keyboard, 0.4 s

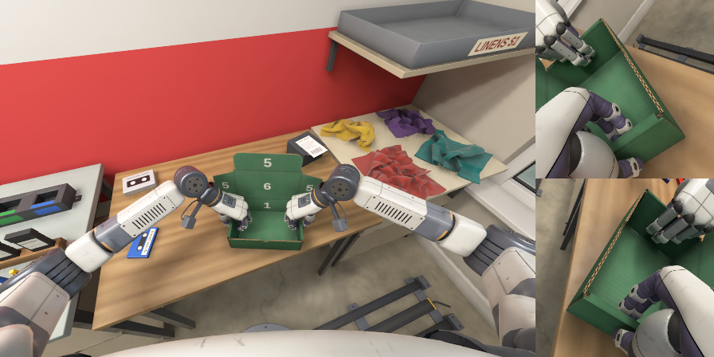R 101 589 302, 12 99 -1, -99 12 6, 4, tips 13 38 123, 22 57 125, 5 58 125, -10 43 56, -22 41 51. L -101 602 310, -4 100 0, -100 -4 6, 13, tips 16 -28 125, 23 -57 123, 6 -57 122, -11 -47 61, -22 -42 51. Base. Camera 1379, 0 76 65, 100 0 0

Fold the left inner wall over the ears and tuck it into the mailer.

R> x4 index 1 0 0 middle 0 -2 -1 L> a1 l1 x13 thumb 1 -1 -2 index 0 -1 1 middle 0 -1 1 ring 0 0 1
